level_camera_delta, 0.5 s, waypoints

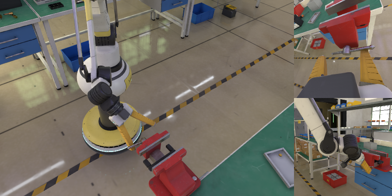R 3 780 534, 67 67 -31, -61 26 -75, 111. Camera 1627, 1 71 70, 100 -2 0

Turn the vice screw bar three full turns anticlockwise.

R564443545499500500501
